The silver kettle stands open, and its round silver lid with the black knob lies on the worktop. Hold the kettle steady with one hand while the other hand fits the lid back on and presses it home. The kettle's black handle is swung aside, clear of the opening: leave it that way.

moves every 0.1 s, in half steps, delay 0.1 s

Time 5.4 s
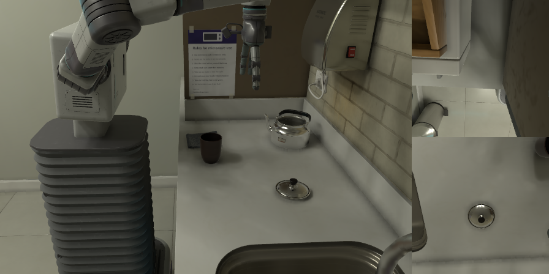C525 R528565485500600500494500600126t500425646i512574647m488574647e449520435 L514563675500600500506500400126t500575645i512426647m488426647e420511687

E500572
E500549
hold
hold
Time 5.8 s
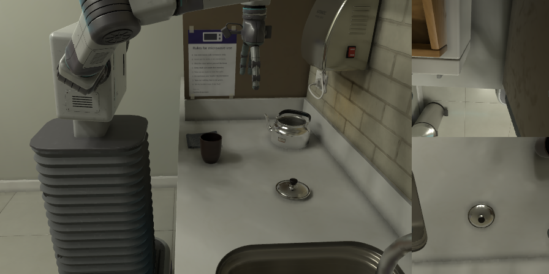C525 R528565485500600500494500600126t500425646i512574647m488574647e449520435 L514563675500600500506500400126t500575645i512426647m488426647e420511687

hold
hold
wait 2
Rt500503500i500497500m500497500 L478496506506494504500t500497500i500504500m500504500
Rt500509500i500491500m500491500 L454498513512488508500t500491500i500509500m500509500
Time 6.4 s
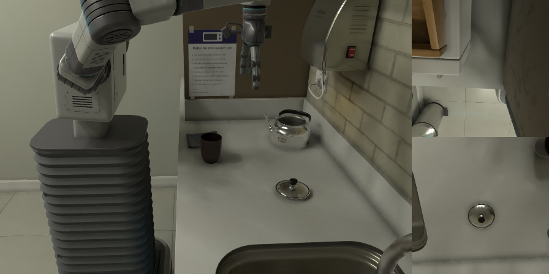C525 R528565486500600500494500600126t500426646i512573647m488573647e449520435 L513563676499600501507501400126t500574646i512427647m488427647e419511687

Rt500512500i500489500m500489500 L422502520518480514500t500488500i500512500m500512500
Rt500510500i500489500m500489500 L399506526522474518500t500489500i500511500m500511500
Rt500508499i500489499m500489499 L384514524522472518500t500492500i500511500m500511500
Rt500506500i500489500m500489500 L378524518518472518500t500494500i500511500m500511500
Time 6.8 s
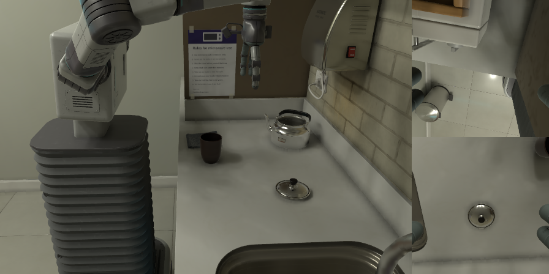C525 R528565485500600500494500600105t500438646i512560647m488560647e449520435 L497565680489599512521514403104t500562646i512440647m488440647e408509688

Rt500506500i500489500m500489500 L376538508510474518500t500495500i500511500m500511500e432510515
Rt500506500i500488500m500488500 L384546498502476518500t500494500i500511500m500511500
Rt500507500i500489500m500489500 L386554488494476520500t500493500i500511500m500511500
Rt500508500i500488500m500488500 L386560480488476522500t500492500i500511500m500511500e442514503
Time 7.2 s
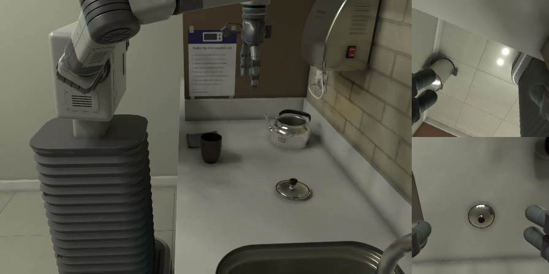C525 R528565485500600500494500600080t500447646i512544647m488544647e449519435 L469575681473595513537523410081t500553646i512455647m488455647e393514693

Rt500509500i500489500m500489500 L393560472482476522500t500491500i500512500m500512500e444496487
Rt500509500i500495500m500495500 L397558460476474522500t500491500i500505500m500505500e446502489
Rt500509500i500495500m500495500 L403558446470474521500t500491500i500505500m500505500e454518501
Rt500509500 L413558438464474521500t500491500e460522503
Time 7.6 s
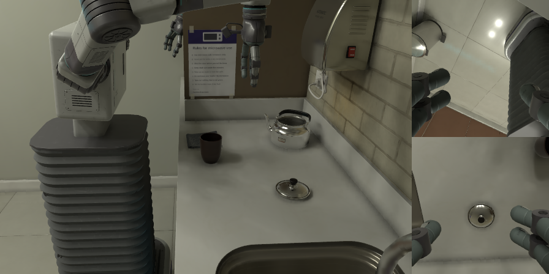C525 R528565485500600500494500600061t500457646i512535647m488535647e449519435 L447588673458590491550514415061t500543646i512464647m488464647e380515691

Rt500502500 L427554435460474519500t500499500i500501500m500501500e470520505
Rt500512498i500489498m500489498 L439552437458472519500t500492499i500508499m500508499e480520508
Rt500504500i500499500m500499500 L447548437456472519500t500497500i500501500m500501500e486520510
Rt500509499i500495499m500495499 L453548437454472519500t500495499i500504499m500504499e494522512
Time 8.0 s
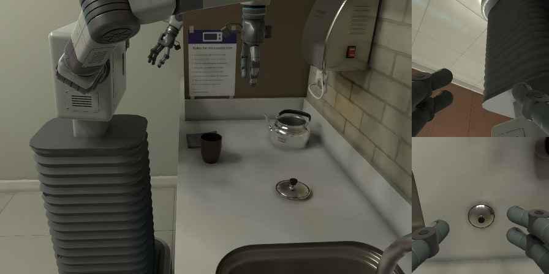C525 R528564486500600500494500600046t500466645i512529646m488529646e449519435 L435598660451578461563500423050t500537646i512469647m488469647e375519692

Rt500499501i500505501m500505501 L459544437454472517500t500499500i500498500m500498500
Rt500498500 L463542437456472517500t500499500i500498500m500498500
L469544431456474517500
L477546428458476517500
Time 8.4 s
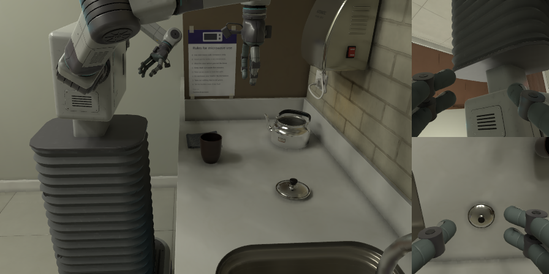C525 R528564486500600500494500600049t500466645i512532647m488532647e449519435 L426608645455550426580486441049t500534646i512468646m488468646e376525696

L488548416456478519500
L496546408454480519500
L508544396452480519500
L516538388454482517500
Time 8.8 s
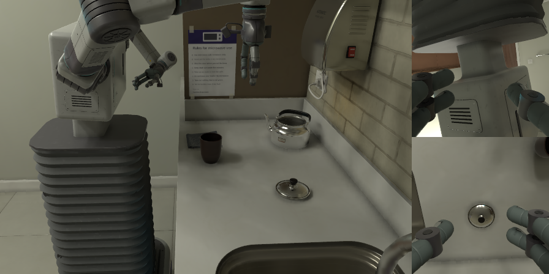C525 R528565486500600500494500600050t500466645i512533647m488533647e449519435 L425616628461520410589482457049t500534646i512467646m488467646e386542705

L518532378456482517500
L522524378460482513500
L527514375464480511500
L533504375468478509500
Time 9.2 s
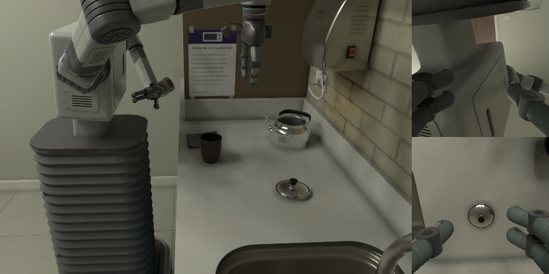C525 R528564486500600500494500600050t500466645i512533647m488533647e449519435 L430622603472486405595482475049t500534646i512467646m488467646e398571709

L542494379472476507500
L552486385476476506500
R500504500500500498500 L566474397482476502500
R500514500500500496500e504516490 L578466408486476498500
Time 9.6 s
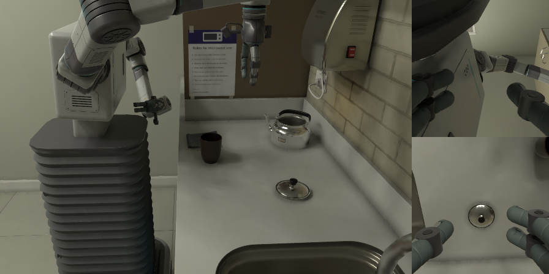C525 R528565485500600500494500600050t500466645i512533647m488533647e449520435 L440621578489465407599484494049t500534646i512467646m488467646e407596703

R502524500500500494500e506528484 L590464422492476496500
R504532498500500492500e506536480 L599466434498474496500e539560463
R506542498500500490500e504540478 L609470444502470498500
R506548500502500488500e502544476 L615474452504464498500
